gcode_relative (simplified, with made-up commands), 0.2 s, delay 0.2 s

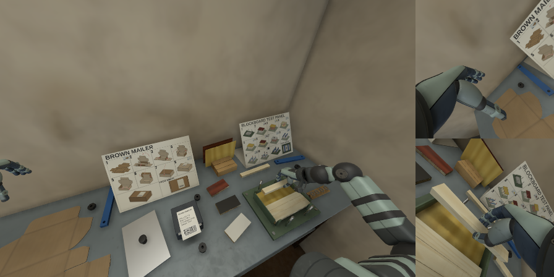R 375 -527 133, 1 1 -100, 100 -1 1, 19, tips 13 23 104, 21 54 106, 6 55 105, -8 36 47. L 581 404 358, 0 0 -100, -100 0 0, 81, tips 13 10 103, 18 -89 104, 3 -89 105, -11 -90 102. Base. Head -22 37. Camera 133 -34 717, 74 -30 -60, -38 -93 0

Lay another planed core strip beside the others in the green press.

T1 G91 G1 X0.1 Y0.0 Z-1.7 A0.0 B0.0 C0.0 S4.7
